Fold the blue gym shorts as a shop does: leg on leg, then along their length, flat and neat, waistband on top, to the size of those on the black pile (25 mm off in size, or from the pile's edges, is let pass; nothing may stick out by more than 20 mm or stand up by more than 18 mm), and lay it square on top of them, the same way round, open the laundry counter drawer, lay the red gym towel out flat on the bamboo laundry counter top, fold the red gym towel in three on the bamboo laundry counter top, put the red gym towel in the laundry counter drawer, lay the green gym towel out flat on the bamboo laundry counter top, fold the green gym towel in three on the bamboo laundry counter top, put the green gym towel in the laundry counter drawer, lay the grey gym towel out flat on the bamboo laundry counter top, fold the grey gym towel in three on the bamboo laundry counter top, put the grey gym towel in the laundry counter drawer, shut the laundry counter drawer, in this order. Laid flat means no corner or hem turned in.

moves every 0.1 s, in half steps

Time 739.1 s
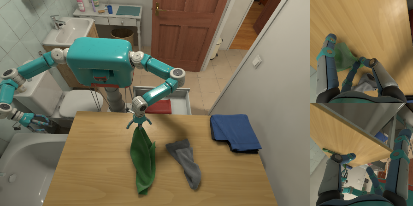C555 R336720356567574498522483596040t500473623i594500610m500527623r405500610e276688426 L482720359495599488472510595002t500502623i576500622m500487623r424500622e540664413

L474452496498484506500e489478491
L472454496498484506500
L470454496497484508500
R500498502 L468452496497484510500
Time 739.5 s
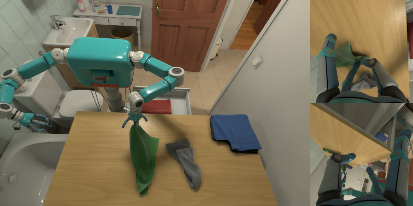C555 R336720356567574498522483596040t500473623i594500610m500527623r405500610e276688426 L476710358492599485460510591002t500502623i576500622m500487623r424500622e538660411

L466450496497484510500
L464450498497484510500
L462452497495484510500
L462452495495482510500
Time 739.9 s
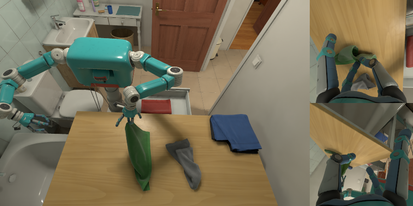C555 R336720356567574498522483596040t500473623i594500610m500527623r405500610e276688426 L467700357486597481448509585002t500502623i576500622m500487623r424500622e535657409

L460452495497482510500
L458452497497484510500
L458452497495484510500
L456454497495482510500
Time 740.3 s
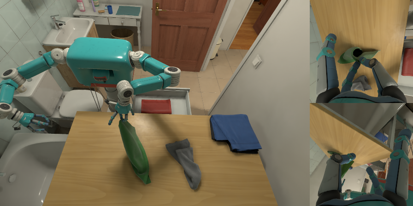C555 R336720356567574498522483596040t500473623i594500610m500527623r405500610e276688426 L458690356482596477437507577002t500502623i576500622m500487623r424500622e530653405

L456456499497482510500
L454458499497484510500
L454460499495484510500e473476488
L454462499495484510500
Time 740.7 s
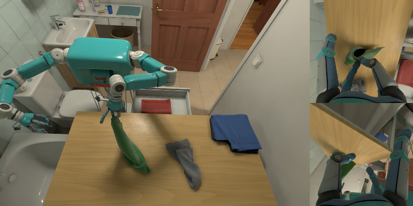C555 R336720356567574498522483596040t500473623i594500610m500527623r405500610e276688426 L448682355479594472427504568002t500502623i576500622m500487623r424500622e524649402

L454464499497484510500
L456468499497484510500
L456470501497482512500
L454472501499482512500
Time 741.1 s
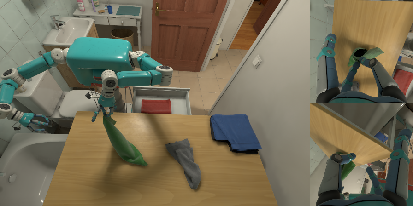C555 R336720356567574498522483596040t500473623i594500610m500527623r405500610e276688426 L438675354475591468419498558001t500502623i576500622m500487623r424500622e517645399

L454472501503482512500
L454474501505482514500
L456476501503482514500
L456478501503484512500
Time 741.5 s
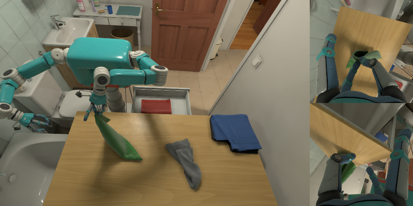C555 R336720356567574498522483596040t500473623i594500610m500527623r405500610e276688426 L428670354471590467412488546001t500502623i576500622m500487623r424500622e510643396

L456478501503484512500
L456480501503484512500
L456482501505484512500
L458482503503484512500
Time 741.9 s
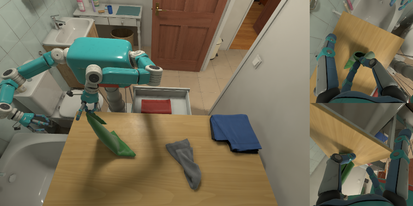C555 R336720356567574498522483596040t500473623i594500610m500527623r405500610e276688426 L418667354467588466409479535001t500502623i576500622m500487623r424500622e503641394

L458484503503484512500
L460486503503486512500
L462486501503488510500
L464486502503488510500
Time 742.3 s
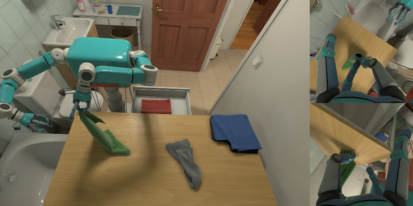C555 R336720356567574498522483596040t500473623i594500610m500527623r405500610e276688426 L409664354463586465408470524001t500502623i576500622m500487623r424500622e496640393

L466490504503488508500
L470490504501490508500
L482492503500494506500
L494496502500498502500
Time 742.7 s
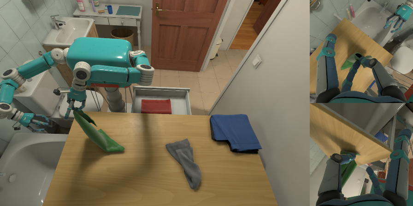C555 R336720356567574498522483596040t500473623i594500610m500527623r405500610e276688426 L404663354461585464408466518001t500502623i576500622m500487623r424500622e491639392

hold
hold
hold
hold
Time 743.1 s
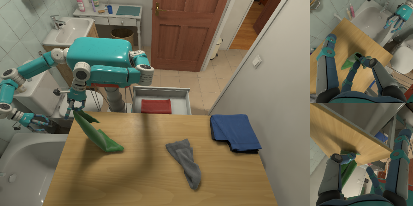C555 R336720356567574498522483596040t500473623i594500610m500527623r405500610e276688426 L404663354461585464408466518001t500502623i576500622m500487623r424500622e491639392

hold
hold
hold
hold
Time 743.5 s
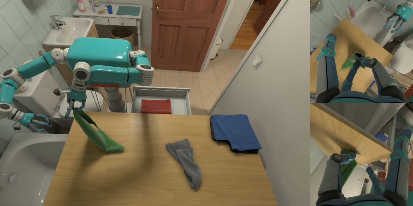C555 R336720356567574498522483596040t500473623i594500610m500527623r405500610e276688426 L404663354461585464408466518001t500502623i576500622m500487623r424500622e491639392

hold
hold
hold
hold
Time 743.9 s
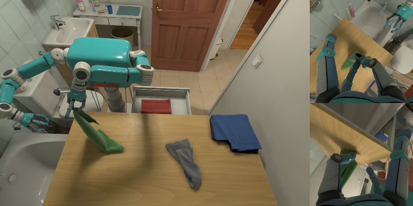C555 R336720356567574498522483596040t500473623i594500610m500527623r405500610e276688426 L404663354461585464408466518001t500502623i576500622m500487623r424500622e491639392

hold
hold
hold
hold
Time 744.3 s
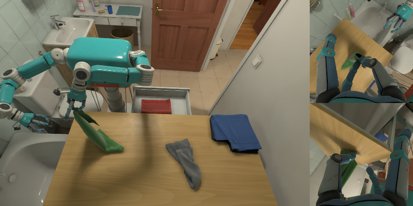C555 R336720356567574498522483596040t500473623i594500610m500527623r405500610e276688426 L404663354461585464408466518001t500502623i576500622m500487623r424500622e491639392

hold
hold
hold
hold
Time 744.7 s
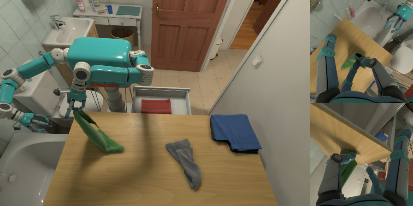C555 R336720356567574498522483596040t500473623i594500610m500527623r405500610e276688426 L404663354461585464408466518001t500502623i576500622m500487623r424500622e491639392

hold
hold
hold
hold
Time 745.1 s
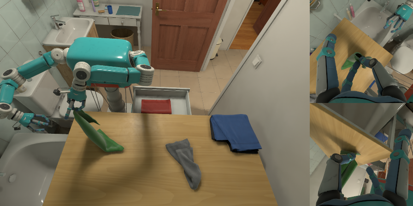C555 R336720356567574498522483596040t500473623i594500610m500527623r405500610e276688426 L404663354461585464408466518001t500502623i576500622m500487623r424500622e491639392

hold
hold
hold
hold
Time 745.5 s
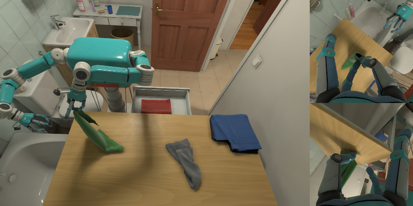C555 R336720356567574498522483596040t500473623i594500610m500527623r405500610e276688426 L404663354461585464408466518001t500502623i576500622m500487623r424500622e491639392

hold
hold
hold
hold
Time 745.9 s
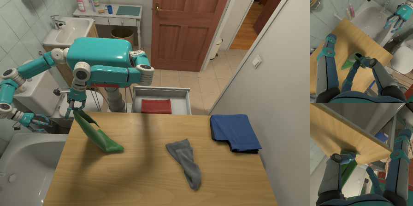C555 R336720356567574498522483596040t500473623i594500610m500527623r405500610e276688426 L404663354461585464408466518001t500502623i576500622m500487623r424500622e491639392

hold
hold
hold
hold
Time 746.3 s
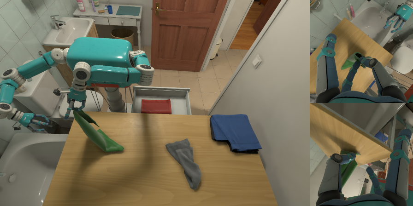C555 R336720356567574498522483596040t500473623i594500610m500527623r405500610e276688426 L404663354461585464408466518001t500502623i576500622m500487623r424500622e491639392

hold
hold
hold
hold
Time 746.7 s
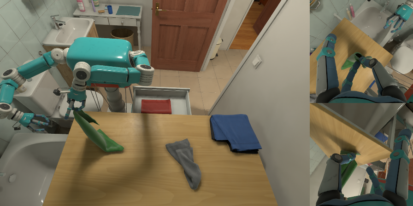C555 R336720356567574498522483596040t500473623i594500610m500527623r405500610e276688426 L404663354461585464408466518001t500502623i576500622m500487623r424500622e491639392

hold
hold
hold
hold
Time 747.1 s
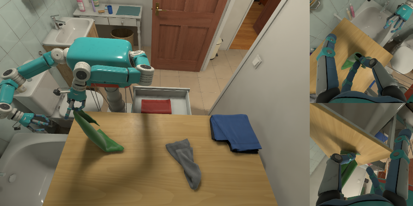C555 R336720356567574498522483596040t500473623i594500610m500527623r405500610e276688426 L404663354461585464408466518001t500502623i576500622m500487623r424500622e491639392

hold
hold
hold
hold
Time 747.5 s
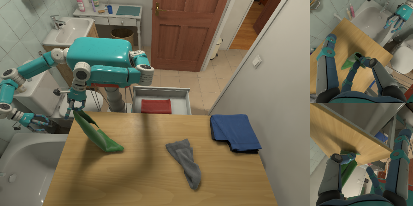C555 R336720356567574498522483596040t500473623i594500610m500527623r405500610e276688426 L404663354461585464408466518001t500502623i576500622m500487623r424500622e491639392

E499502
E497515
E493537
E489555
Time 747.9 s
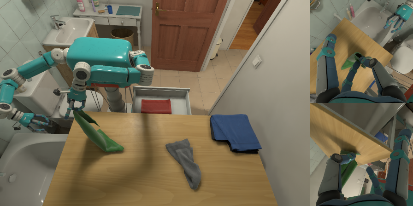C555 R336720356567574498522483596040t500473623i594500610m500527623r405500610e276688426 L404663354461585464408466518001t500502623i576500622m500487623r424500622e491639392

E489555
hold
hold
hold
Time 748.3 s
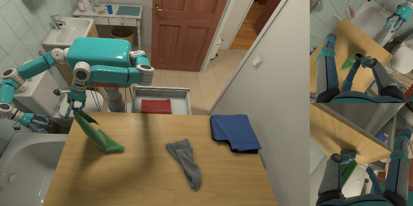C555 R336720356567574498522483596040t500473623i594500610m500527623r405500610e276688426 L404663354461585464408466518001t500502623i576500622m500487623r424500622e491639392

hold
hold
hold
hold
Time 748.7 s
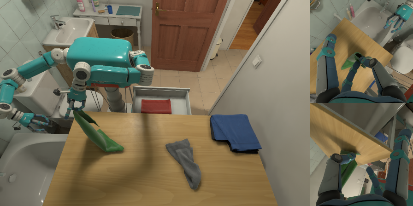C555 R336720356567574498522483596040t500473623i594500610m500527623r405500610e276688426 L404663354461585464408466518001t500502623i576500622m500487623r424500622e491639392

hold
hold
R506498506498502504500 L498506490500492502500
R510498512498502506500 L496516476500486506500
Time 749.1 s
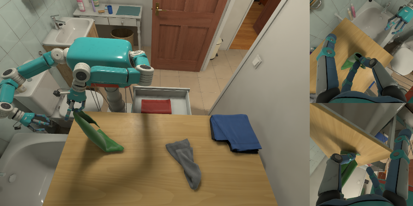C555 R337720357565576497523484596040t500473623i594500610m500527623r405500610e276687426 L403664352462584462408465515001t500502623i576500622m500487623r424500622e491639392

R512498514496502508500 L495524468502484508500
R514498512494502510500 L495526464502482508500
R516500512494502510500 L495528464500480508500
R518500514496502510500 L495530464500478510500
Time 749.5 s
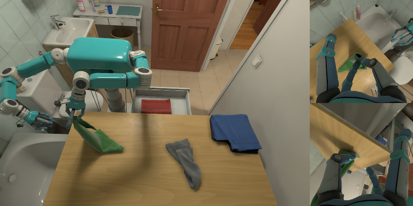C555 R340721359560580493525489596040t500473623i594500610m500527623r405500610e275686428 L402671344462582458409459502001t500502623i576500622m500487623r424500622e489643390

R520500516496502510500 L497532460500478510500
R520500516494504512500 L497534458500478510500
R520500516494504514500 L495538458500476512500
R522500516494502514500 L495540460500474512500
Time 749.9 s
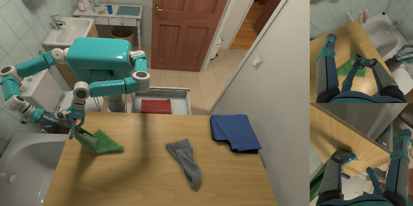C555 R344722363552585488528496596040t500473623i594500610m500527623r405500610e274684428 L401679334463579451414451485001t500502623i576500622m500487623r424500622e487648388

R524500516494502512500 L497540458500474512500
R524502516494502512500 L497542458500476512500
R524502518494502512500 L499546458500476512500e484526492
R524502518494500514500 L499546458500476512500e484524494
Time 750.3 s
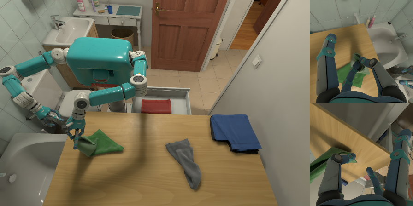C555 R349723366543589484529503596040t500473623i594500610m500527623r405500610e275683427 L400690324466577445423444470001t500502623i576500622m500487623r424500622e484654386

R524502518494496514500 L501548460500476514500
R526504516496494514500 L501550460500478516500
R526504518498492514500 L501552458500480516500
R526504518498492514500 L501552458500480516500
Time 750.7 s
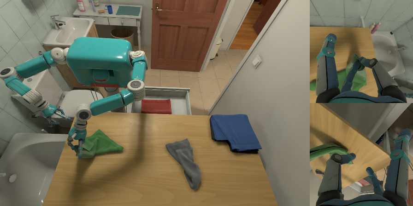C555 R354725369534592483524509597040t500473623i594500610m500527623r405500610e277682423 L401702314467573440436436458001t500502623i576500622m500487623r424500622e481661385

R526504518498494512500 L501552462500480514500
R528506519498494512500e516496476 L503552464498480514500
R528506515498492514500 L503552468498480514500
R528506513498492514500 L503554470500480514500
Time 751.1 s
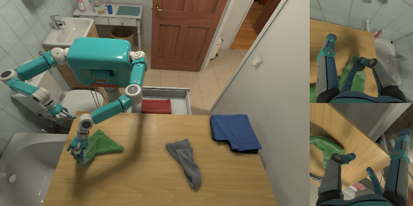C555 R360727373526595483518513598040t500473623i594500610m500527623r405500610e281682417 L401714306469569435450430449001t500502623i576500622m500488623r424500622e476671384

R528506511498494512500 L503554472500480514500
R530508511498494512500 L500552476500482514500
R534508507500492514500 L502550480500486512500
R536510505502492514500 L504550482500488510500
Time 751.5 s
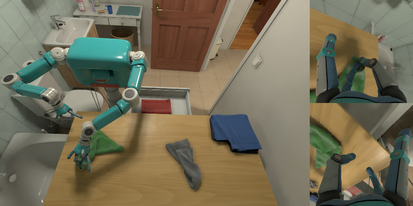C555 R367729374517597483511515598040t500473623i594500610m500527623r405500610e288683410 L401726300471567431464426443001t500502623i576500622m500488623r424500622e472679385

R536512505502492512500 L504548484500490508500
R536512505502492512500 L502546486500492508500
R536510503504492512500 L502544488500492506500
R536510503504494512500 L502542490500492506500
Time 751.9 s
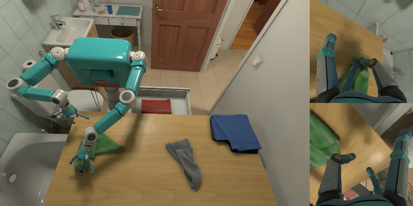C555 R375732375509599486504514599040t500473623i594500610m500527623r405500610e298684402 L402737297472565430472424441001t500502623i576500622m500488623r424500622e466687386

R532510503502494510500 L502540492500492506500
R528510501500494508500 L502534494500494506500
R518504500 L502518498
R506500502
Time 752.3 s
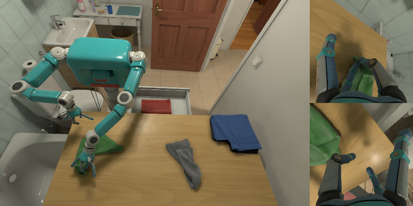C555 R379734375504599487500513599040t500473623i594500610m500527623r405500610e306685398 L402743296472564429476423440001t500502623i576500622m500488623r424500622e462691388

R500498502500500500500
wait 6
L500496502t500482486i501500499m500529480r498500499
Lt500496494i509500495m500516490r490500495
Lt500513499i515500492m500498498r486500492
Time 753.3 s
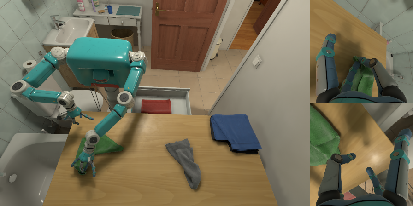C555 R379734375504599487500513599040t500473623i594500610m500527623r405500610e306685398 L402743296472564429476423440001t500503623i577500621m500488623r422500621e462691388

Lt500518500i515500491m500491500r486500491
Lt500518501i511500492m500488502r490500493
Lt500511501i508500493r491500493
L500496502t500503501m500496501
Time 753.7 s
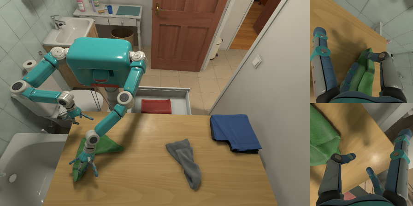C555 R379734375504599487500513599040t500473623i594500610m500527623r405500610e306685398 L402743296472564429476423440029t500522623i592500611m500480623r407500612e462691388

Li504500497
Lm500501500
Lt500499500
hold
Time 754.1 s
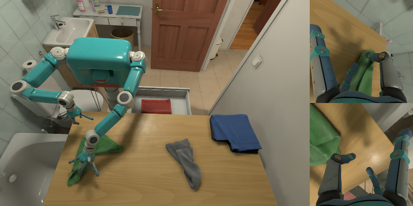C555 R379734375504599487500513599040t500473623i594500610m500527623r405500610e306685398 L402743296472564429476423440028t500521623i597500608m500479623r404500609e462691388

hold
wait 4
R510500502 L508482508506496502500t500501500m500499500
R520504500502500502500 L518466516512492504500
R526504498502498502500 L524456518514488506500
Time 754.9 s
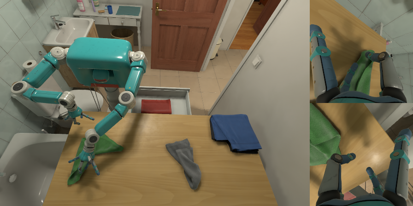C555 R381735375504599488500513599040t500473623i594500610m500527623r405500610e308686397 L404740297473567431479426436029t500522623i596500608m500479623r404500609e466689387

R526504496 L526460520516488506500
R522506496500498502500 L524468522518488506500
R522506496 L524478522518488508500
R520504498 L526488522518484508500
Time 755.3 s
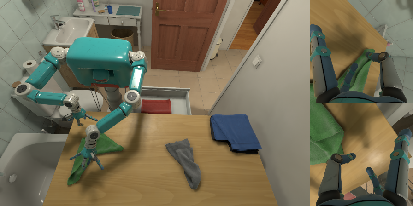C555 R387737374503599488498512599040t500473623i594500610m500527623r405500610e314686395 L409733302476574437490434426030t500522623i596500608m500479623r404500609e475684385

R518504498502498500500 L530494523516482506500
R516504498 L530496523516480506500
R516504498 L530496523518480508500
R516504498 L532496525518480508500
